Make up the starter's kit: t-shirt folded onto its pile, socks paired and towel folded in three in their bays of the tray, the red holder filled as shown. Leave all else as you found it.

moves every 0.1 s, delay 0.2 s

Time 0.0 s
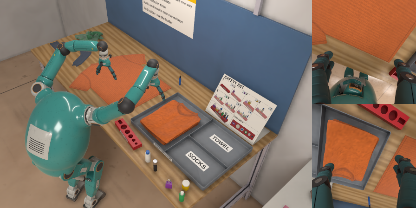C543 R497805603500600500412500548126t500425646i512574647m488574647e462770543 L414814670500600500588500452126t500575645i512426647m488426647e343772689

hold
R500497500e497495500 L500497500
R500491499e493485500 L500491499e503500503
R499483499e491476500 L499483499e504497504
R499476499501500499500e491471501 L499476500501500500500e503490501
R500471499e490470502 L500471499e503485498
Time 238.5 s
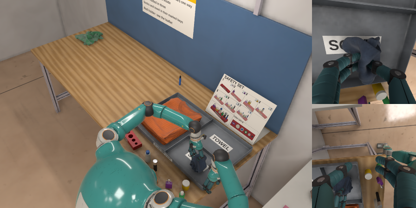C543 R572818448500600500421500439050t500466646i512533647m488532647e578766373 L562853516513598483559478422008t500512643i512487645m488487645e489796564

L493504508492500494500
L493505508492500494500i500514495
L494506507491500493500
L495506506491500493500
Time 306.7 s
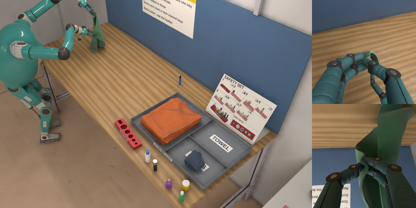C543 R370811812563556555433503574000t500494643i512508645m488507645e334792706 L370774832556582507525491404000t500505643i512492646m488500643e285758872

R497489490493495497500 L494495500506507500500
R497486491494496497500 L494492499506508499500
R498487491494496497500 L494493499506508499500
R498487491494496497500 L494494499506507500500
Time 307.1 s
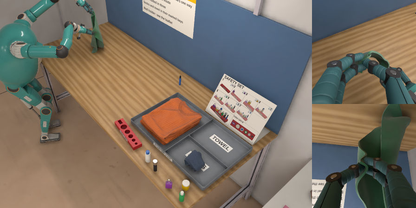C543 R368806808562558553428513569000t500494643i512508645m488507645e333786703 L367771832557582508515500401000t500505643i512492646m488500643e284756873

R498487491493496497500 L494494499506507500500
R498485491493495497500 L494494500506508500500
R498485491494495497500 L494494500506508500500
R498485491494496497500 L494494499506508499500
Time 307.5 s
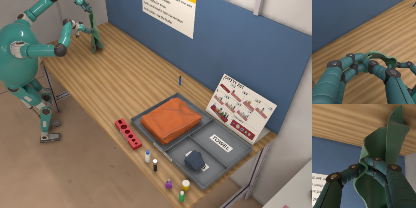C543 R367800804561560551425523562000t500494643i512508645m488507645e332781700 L365768831559580509503509400000t500505643i512492646m488500643e282754874

R498485491494496497500 L494494499506508499500
R498484491494496497500 L493494500506507500500
R498484491493496497500e495484495 L493494499506507500500
R498484493493496497500 L494494499506508499500
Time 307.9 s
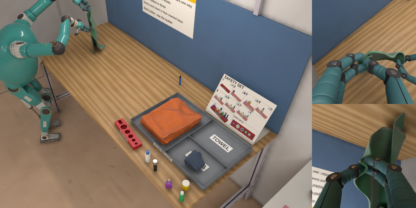C543 R366794800561562550422532554000t500494643i512508645m488507645e330776698 L362766831561579509491519402000t500505643i512491646m488500643e280753875

R498484493494496497500 L494494500506508499500
R498483493494496497500 L494493500506507500500
R497483493494495497500 L494494499506507500500
R497483493494495497500 L494494499506508500500
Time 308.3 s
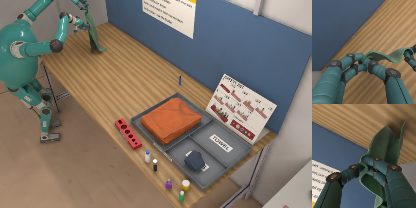C543 R365787796560564547421541546000t500494643i512508645m488507645e328770696 L359763831563577509480528406000t500505643i512491646m488500643e279752876

R498483493493496497500 L494494499506508500500
R498483494493496497500 L493494499505508499500
R497483495494496497500 L493494499506508499500i500518492
R497483495494496497500 L494494500506507500500
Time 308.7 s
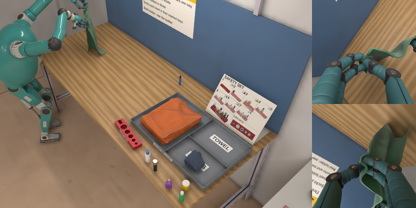C543 R364779793560566544420548536000t500494643i512508645m488507645e327765696 L356760830564576509470536412000t500505643i512491646m488500643e277751877

R497483495494496497500 L494494500506507500500
R497483495494496497500 L494494499506508500500
R497483496493495497500 L494494499506508500500
R497483496493495497500 L494494499506507499500
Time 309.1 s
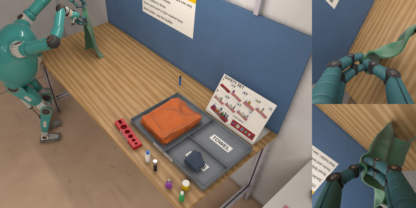C543 R363772790560568542421555526000t500494643i512507645m488507645e325761697 L354758830566575509460544420000t500505643i512491646m488500643e275750878

R496484496494496497500 L494494500506507499500
R496484496494496496500 L494494500506508500500
R496484497493496497500 L493494499506508500500
R497484498494496497500 L494494499506507499500
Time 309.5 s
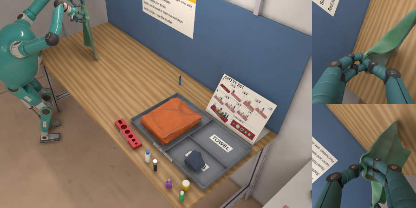C543 R361764788561569539422560515000t500494643i512507645m488507645e324757698 L351755830568573508452552429000t500505643i512491646m488500643e274749879

R497484498494496497500 L494494500506507499500
R496484497494496497500m500487494 L494494500506508500500
R496485497494496497500 L494494499506508500500
R496486498494496497500 L494494499505507500500
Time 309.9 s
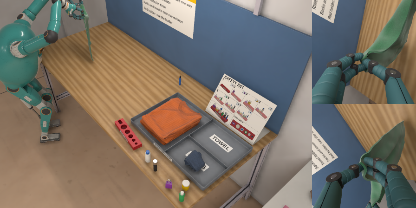C543 R360757787562570536424565504000t500494643i512507645m488507645e322753700 L348753830569572507445559440000t500505643i512491646m488500643e272748881

R496488499494496497500e495490503 L495495500505506500500
R498491499496497498500 L496496500504505500500
R499494499498498498500 L497497500503503500500
R499497500499499499500
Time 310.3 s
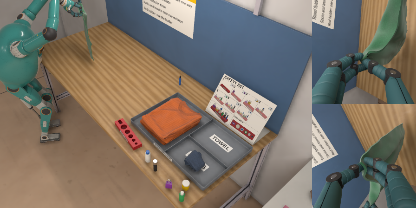C543 R358751786562571533427568493000t500494643i512507645m488507645e321749702 L346750830570571505439563452000t500505643i512491646m488500643e270747881

hold
hold
hold
hold
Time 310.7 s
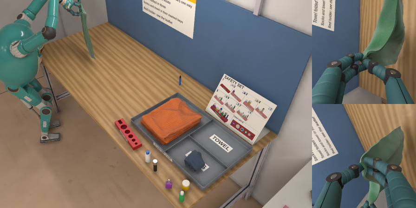C543 R357749786563570533428569490000t500494643i512507645m488507645e320748702 L345749830570571505438565455000t500505643i512491646m488500643e270747881

hold
hold
hold
hold
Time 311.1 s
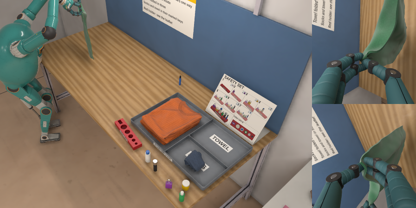C543 R357749786563570533428569490000t500494643i512507645m488507645e320748702 L345749830570571505438565455000t500505643i512491646m488500643e270747881

hold
hold
hold
hold
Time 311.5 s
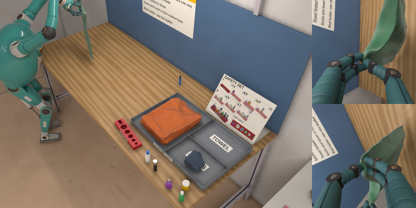C543 R357749786563570533428569490000t500494643i512507645m488507645e320748702 L345749830570571505438564455000t500505643i512491646m488500643e270747881

hold
hold
hold
hold
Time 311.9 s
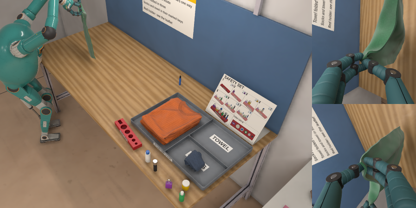C543 R357749786563570533428569490000t500494643i512507645m488507645e320748702 L345749830570571505438564455000t500505643i512491646m488500643e270747881

hold
hold
hold
hold
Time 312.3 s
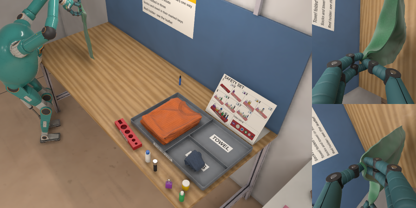C543 R357749786563570533428569490000t500494643i512507645m488507645e320748702 L345749830570571505438564455000t500505643i512491646m488500643e270747881

hold
hold
hold
hold
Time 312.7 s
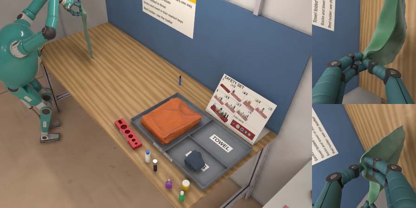C543 R357749786563570533428569490000t500494643i512507645m488507645e320748702 L345749830570571505438564455000t500505643i512491646m488500643e270747881

hold
hold
hold
hold
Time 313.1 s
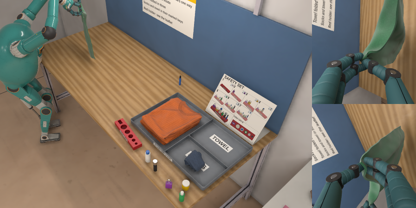C543 R357749786563570533428569490000t500494643i512507645m488507645e320748702 L345749830570571505438564455000t500505643i512491646m488500643e270747881

hold
hold
hold
hold
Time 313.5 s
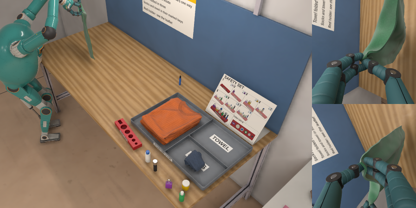C543 R357749786563570533428569490000t500494643i512507645m488507645e320748702 L345749830570571505438564455000t500505643i512491646m488500643e270747881

hold
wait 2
B499498501
B499495502
B498493502
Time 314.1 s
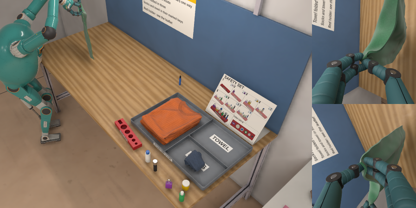C543 R357749786563570533428569490000t500494643i512507645m488507645e320748702 L345749830570571505438564455000t500505643i512491646m488500643e270747881

B498491502
L500500499 B497489503
B497487504
B496485505
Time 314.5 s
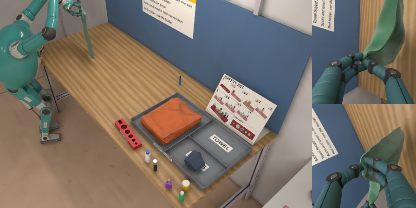C543 R357749783563570534428569489000t500494643i512507645m488507645e321748700 L345749827570571505438564455000t500505643i512491646m488500643e269747879

B496483506
B495482506
B495480506
B494478507
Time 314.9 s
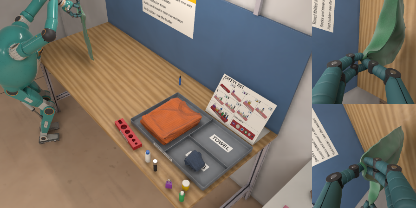C543 R357749778562570535428569488000t500494643i512507645m488507645e322748695 L344749822570571507439564454000t500505643i512491646m488500643e268747873

B494476508
B493474508
B493473509
B493472509
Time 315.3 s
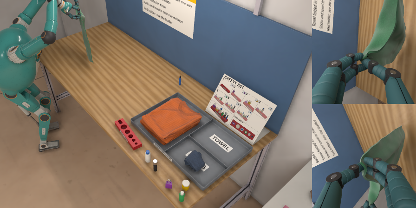C543 R357749771561570536429569487000t500494643i512507645m488507645e323748687 L343749814570571508440564452000t500505643i512491646m488500643e266747864

B493470509
B492468510
B492467511
B491466511
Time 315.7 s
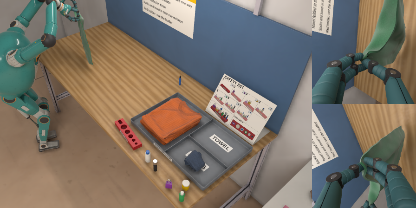C543 R357749762560570538429569485000t500494643i512507645m488507645e326748677 L342749804570571510442564451000t500505643i512491646m488500643e264747852

R500500500 B491466511
B491465511
B491463512
B490462512
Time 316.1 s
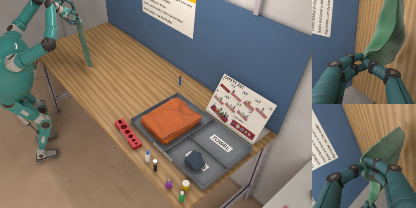C543 R358749749559570540430569482000t500494643i512507645m488507645e331748662 L341749791569571513444564448000t500505643i512491646m488500643e261747834

B490462512
B490461512
B491461513
B490460513
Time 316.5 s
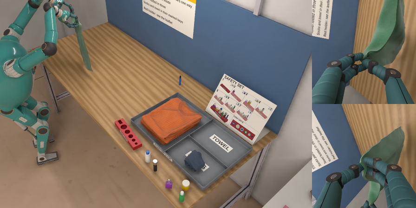C543 R359749738557570542430569480000t500494643i512507645m488507645e334748652 L341749779569571515445565447000t500505643i512491646m488500643e259747822

B490460513
B490460513
B490460513
B490460512
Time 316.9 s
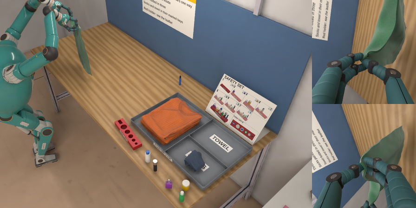C543 R361749726556570544431569477000t500494643i512507645m488507645e339748638 L341749766568571518447564445000t500505643i512491646m488500643e258747806

B490460512
B490461513
B490461513
B490461512
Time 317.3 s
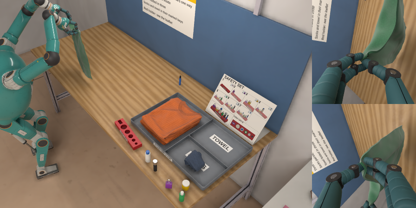C543 R363749713554570546432569474000t500494643i512507645m488507645e345748625 L342749752567571520450564443000t500505643i512491646m488500643e257747789

B490462512
B491463512
B491463512
B491464511
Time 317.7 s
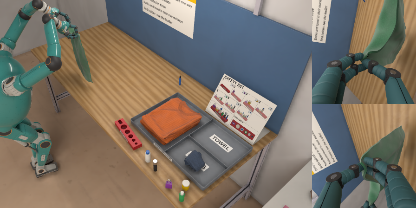C543 R366749700552570548433569472000t500494643i512507645m488507645e351748612 L343749739567571523452565441000t500505643i512491646m488500643e257747772

B491466511
B492467511
B492468510
B492469510
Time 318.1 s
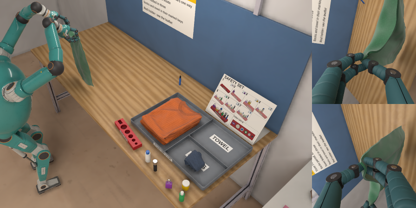C543 R369749689550570550434569469000t500494643i512507645m488507645e357748600 L344749727566571525454565439000t500505643i512491646m488500643e257747757

B492470510
B493472509
B493473508
B494475508
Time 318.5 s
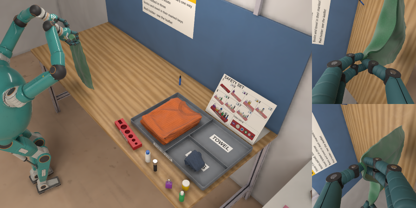C543 R371749680549570552435569467000t500494643i512507645m488507645e362748590 L346749717565571527456565438000t500505643i512491646m488500643e258747744

B494477508
B494478507
B495480506
B496482505
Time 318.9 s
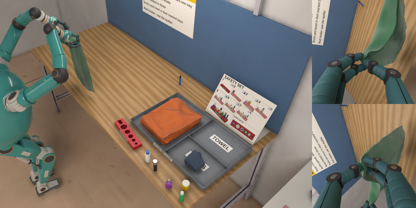C543 R374749673548570553436569466000t500494643i512507645m488507645e367748582 L347749709564571529457564437000t500505643i512491646m488500643e259747733

B496484505
B496486505
B497488504
B497489503
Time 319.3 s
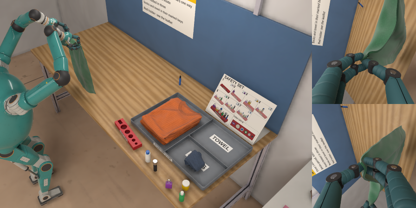C543 R376749667547570554437569465000t500494643i512507645m488507645e371748576 L349749703564571530458564436000t500505643i512491646m488500643e260747726

B498491503
B498494502
B499496501
hold
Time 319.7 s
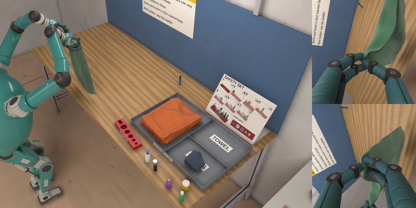C543 R377749664546570554437569464000t500494643i512507645m488507645e373748573 L349749700563571531459565436000t500505643i512491646m488500643e260747721

hold
hold
hold
hold
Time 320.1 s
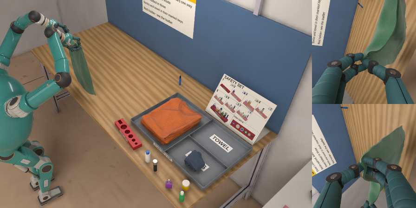C543 R377749664546570554437569464000t500494643i512507645m488507645e373748572 L349749700563571531459564435000t500505643i512491646m488500643e260747720

hold
hold
hold
hold
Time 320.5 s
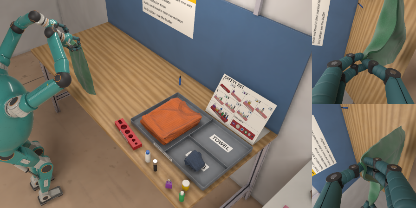C543 R377749664546570554437569464000t500494643i512507645m488507645e373748572 L349749700563571531459565435000t500505643i512491646m488500643e260747720

hold
hold
hold
hold
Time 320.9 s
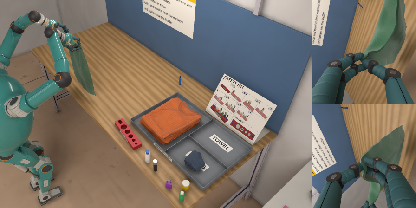C543 R377749664546570554437569464000t500494643i512507645m488507645e373748572 L349749700563571531459564435000t500505643i512491646m488500643e261747720

hold
hold
hold
hold
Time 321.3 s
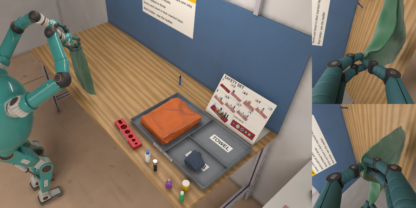C543 R377749664546570554437569464000t500494643i512507645m488507645e373748572 L349749700563571531459564435000t500505643i512491646m488500643e261747720

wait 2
R498501498 L498501499
R497503496 L496503498
R495504494 L493504497
R493505493 L491505496
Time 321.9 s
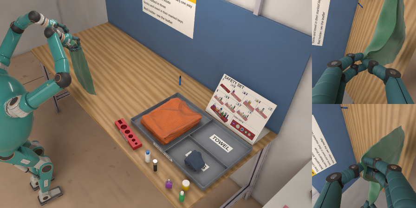C543 R376750663546570554437569464000t500494643i512507645m488507645e373748572 L349750699563571531459564435000t500505643i512491646m488500643e260747720

R492506493 L490506495500501500500
R492506492 L490506495
R492506491499501500500 L491506495
R492506491 L491506495
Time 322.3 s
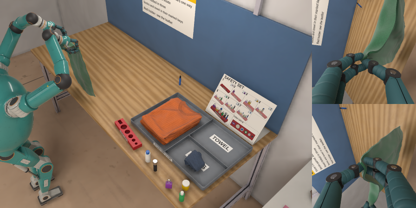C543 R373752660546570554437569464000t500494643i512507645m488507645e374748570 L345752697564571530459565436000t500505643i512491646m488500643e258748722

R492506492 L490507496
R492507492 L490507496
R492507492 L490506495499501500500
R492506492 L490506495
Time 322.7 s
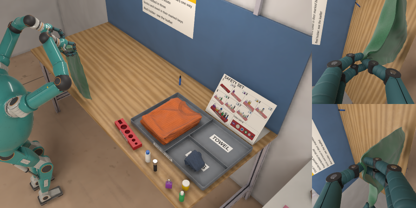C543 R370755656547570553437569464000t500494643i512507645m488507645e374749567 L341755696564571530459565436000t500505643i512491646m488500643e255748723

R493505492 L491506495
R494505493500501501500 L492505496
R495504495 L494504497
R497503497 L497503498
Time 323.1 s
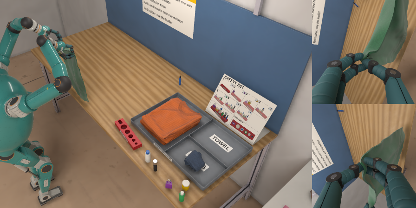C543 R367758653547570553437569465000t500494643i512507645m488507645e375749564 L337758693564571529458564436000t500505643i512491646m488500643e252749725

R502504501 L502503501
R507505505 L506504505
R512507509 L511507509
R515509511 L515509512
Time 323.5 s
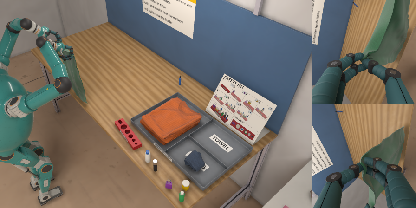C543 R366759652547571553436569465000t500494643i512507645m488507645e375750564 L336759693564571529458564436000t500505643i512491646m488500643e251750725

R516510512 L517510513
R518510513 L518511513
R518510513 L518511513
R518511513 L518510514
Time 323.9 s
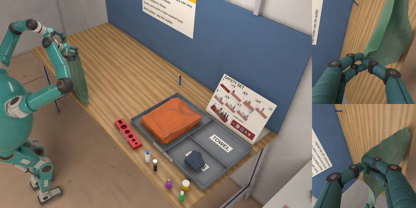C543 R373763657547571553436568465000t500494643i512507645m488507645e377753565 L343763698564571529458564436000t500505643i512491646m488500643e253753726

R518510513 L517510513
R518510513e502505504 L517510513501501500500
R517510513 L518510514
R518509513 L518510514e506504500
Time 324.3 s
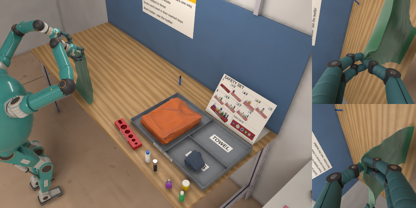C543 R381768663546571553436568465000t500494643i512507645m488507645e378757568 L351768704564571529458564436000t500505643i512491646m488500643e257756727

R518510513 L517510513
R517511513 L517510513
R516513513 L517513513
R517512512501500499500 L516513512
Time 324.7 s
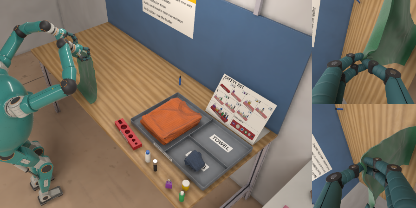C543 R389772669546571553436568464000t500494643i512507645m488507645e379759570 L359772710564571529457564436000t500505643i512491646m488500643e260759727

R517513512 L516513512500500499500
R516514511 L516513512
R515514511501500499500 L515514512501500499500
R516514512 L515515511
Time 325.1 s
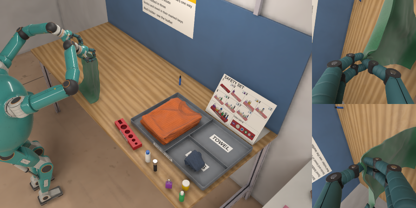C543 R397778675547571553436569465000t500494643i512507645m488507645e380763574 L366778716564571529458564436000t500505643i512491646m488500643e263762727

R515515511 L515515512
R515516511 L515515511500500499500
R515517511501500499500 L515516511
R515517511 L514516511501499499500
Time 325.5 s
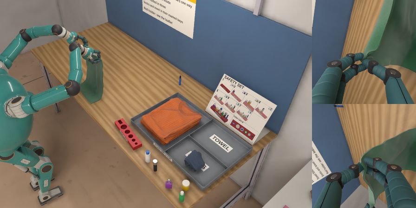C543 R403784680547570554437569465000t500494643i512507645m488507645e381767577 L373785721565570529458565437000t500505643i512491646m488500643e267766727

R515516510501500499500 L514517511
R514516510 L514517511501500499500
R514517510 L514517511
R514517510501500499500 L514517510500500499500
